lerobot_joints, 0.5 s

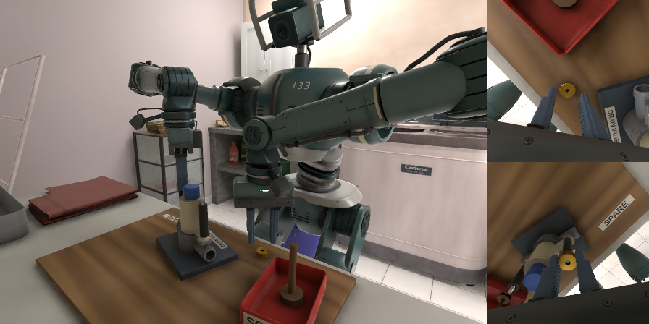R joints 105 23 -99 104 -77 84 -70, 413 -42 951, 1 0 -100, -51 -86 -1, 22. L joints 101 40 -111 126 -91 73 -48, 342 126 858, -1 -1 -100, 73 -68 0, 32. Torso joints 337. Base. Camera 714 437 1125, -70 -68 -23, -70 72 0
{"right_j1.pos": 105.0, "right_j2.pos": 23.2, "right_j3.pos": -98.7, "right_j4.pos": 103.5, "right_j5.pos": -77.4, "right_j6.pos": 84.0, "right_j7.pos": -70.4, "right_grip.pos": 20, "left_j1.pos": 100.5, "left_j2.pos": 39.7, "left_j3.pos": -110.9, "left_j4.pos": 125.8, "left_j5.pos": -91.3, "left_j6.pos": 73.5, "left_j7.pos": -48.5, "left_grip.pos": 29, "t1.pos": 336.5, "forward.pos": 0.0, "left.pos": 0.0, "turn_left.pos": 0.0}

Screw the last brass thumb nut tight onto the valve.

{"right_j1.pos": 107.9, "right_j2.pos": 22.7, "right_j3.pos": -102.2, "right_j4.pos": 103.4, "right_j5.pos": -75.0, "right_j6.pos": 81.1, "right_j7.pos": -17.2, "right_grip.pos": 0, "left_j1.pos": 100.5, "left_j2.pos": 39.7, "left_j3.pos": -111.0, "left_j4.pos": 125.7, "left_j5.pos": -91.3, "left_j6.pos": 73.5, "left_j7.pos": -48.5, "left_grip.pos": 29, "t1.pos": 336.8, "forward.pos": 0.1, "left.pos": 0.0, "turn_left.pos": 0.0}
